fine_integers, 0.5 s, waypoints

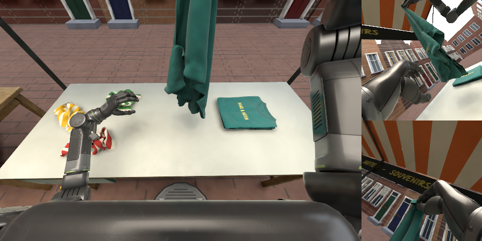R 483 -36 1680, 79 56 -26, 22 15 96, 0, tips 14 40 125, 21 52 126, 4 54 127, -13 47 122, -27 49 109. L 466 226 1032, 45 -76 -47, -24 41 -88, 60, tips 15 -10 125, 21 -84 126, 4 -84 125, -12 -85 122, -28 -87 109. Base. Head 0 54. Camera 66 1 1464, 59 0 -81, 0 -100 0
48323,-3581,167960,9785,18958,14470,0,1415,3967,12512,2094,5230,12623,383,5403,12708,-1252,4723,12187,-2740,4853,10946,46619,22627,103196,-6505,23969,-14389,5952,1510,-968,12459,2099,-8426,12553,417,-8414,12535,-1242,-8503,12158,-2772,-8665,10937,0,0,0,-17,9419

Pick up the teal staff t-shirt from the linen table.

48009,-6766,167956,9762,18952,14471,0,1954,7408,10857,1862,3158,11741,475,4228,12089,-1251,4711,12182,-2747,4846,10945,46589,22599,103214,-6507,23969,-14387,5982,1524,-1002,12455,2096,-8446,12553,415,-8343,12533,-1245,-8506,12157,-2768,-8756,10939,128,2889,19,-17,9418
